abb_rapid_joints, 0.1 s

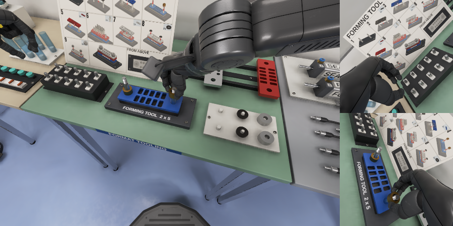R joints 135 29 -111 121 79 -56 71, 450 -11 89, 1 0 -100, 88 47 1, 19, tips 15 30 124, 23 64 125, 6 64 126, -10 42 56, -22 42 51. L joints 107 71 -74 85 102 -72 -16, 555 399 142, 6 -4 -100, -85 52 -7, 18, tips 15 -31 124, 24 -64 126, 6 -63 125, -10 -40 66, -21 -39 60. Torso joints 176. Camera 159 2 396, 58 0 -82, 0 -100 0
T_ROB_R: MoveAbsJ [135.2,28.6,-110.6,120.8,78.9,-55.7,70.8], vmax, fine, tool0;
T_ROB_R: g_MoveTo 19.2;
T_ROB_R: Set_thumb [15.3,29.7,124.4];
T_ROB_R: Set_index [23.4,63.8,125.1];
T_ROB_R: Set_middle [5.9,64.0,125.7];
T_ROB_R: Set_ring [-9.8,42.0,56.0];
T_ROB_R: Set_little [-22.0,41.6,50.8];
T_ROB_L: MoveAbsJ [106.7,70.7,-74.2,85.5,101.8,-72.5,-16.0], vmax, fine, tool0;
T_ROB_L: g_MoveTo 17.8;
T_ROB_L: Set_thumb [15.2,-30.6,124.4];
T_ROB_L: Set_index [23.7,-63.8,125.8];
T_ROB_L: Set_middle [6.3,-62.9,125.2];
T_ROB_L: Set_ring [-10.1,-40.1,66.3];
T_ROB_L: Set_little [-21.1,-39.0,59.9];
Set_torso [175.7];

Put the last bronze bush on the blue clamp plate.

T_ROB_R: MoveAbsJ [132.5,28.2,-112.1,121.9,73.8,-55.0,74.0], vmax, fine, tool0;
T_ROB_R: g_MoveTo 4.4;
T_ROB_R: Set_thumb [16.3,49.3,118.3];
T_ROB_R: Set_index [22.9,55.8,122.8];
T_ROB_R: Set_middle [5.7,53.1,121.6];
T_ROB_R: Set_ring [-9.9,41.8,55.9];
T_ROB_R: Set_little [-21.6,41.4,50.7];
T_ROB_L: g_MoveTo 18.1;
T_ROB_L: Set_thumb [15.3,-30.2,124.4];
T_ROB_L: Set_index [23.7,-63.7,125.8];
T_ROB_L: Set_middle [6.3,-63.1,125.3];
T_ROB_L: Set_ring [-10.2,-40.1,66.5];
T_ROB_L: Set_little [-20.7,-39.0,59.9];
